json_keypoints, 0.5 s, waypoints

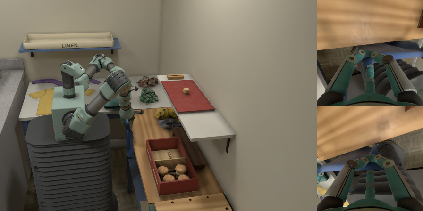R 357 -33 121, 16 17 -97, -76 -60 -24, 0, tips 0 -5 148, 6 3 148, -8 5 149. L 375 184 116, 19 -34 -92, 46 -80 39, 0, tips 0 3 147, 5 -5 148, -8 -4 149. Base. Camera 127 -1621 1156, 22 85 -49, 97 -22 4
{"right": {"points": [337.6, -54.1, 237.4, 365.0, -27.3, 123.2, 349.7, -39.3, 118.5], "thumb": [0.0, -5.1, 148.0], "index": [6.5, 2.5, 148.2], "middle": [-7.7, 5.1, 148.9]}, "left": {"points": [352.4, 224.9, 225.9, 379.9, 175.9, 119.4, 370.8, 191.8, 111.6], "thumb": [0.0, 2.7, 147.1], "index": [5.4, -5.3, 148.3], "middle": [-8.3, -4.3, 148.9]}, "base": [0.0, 0.0, 0.000]}

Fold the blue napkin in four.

{"right": {"points": [366.3, -38.0, 225.9, 414.2, -2.0, 118.5, 372.1, -32.4, 103.1], "thumb": [0.0, 20.4, 131.1], "index": [-23.6, -13.0, 123.4], "middle": [24.2, -14.4, 122.3]}, "left": {"points": [376.7, 233.3, 217.9, 417.8, 171.2, 120.0, 393.8, 213.7, 97.7], "thumb": [0.0, -20.4, 132.0], "index": [-23.9, 13.8, 123.6], "middle": [23.1, 13.4, 123.7]}}
